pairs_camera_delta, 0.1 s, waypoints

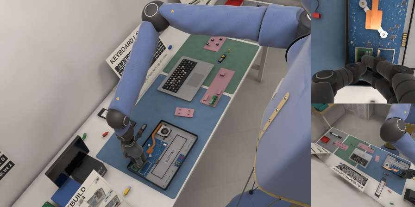R -91 282 1356, 14 63 77, 82 36 -44, 0, tips 0 -5 175, 15 5 177, -15 6 176. Base. Camera 1239, -14 -63 -77

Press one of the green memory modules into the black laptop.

position x=+1 y=+1 z=+1 rotation rx=-0.1 ry=-0.1 rz=-0.2 thumb thumb_x=+0 thumb_y=-5 thumb_z=+0 index index_x=+0 index_y=+5 index_z=+0 middle middle_x=+0 middle_y=+5 middle_z=+0 | base forward=+0 left=+0 turn_left=+0.0
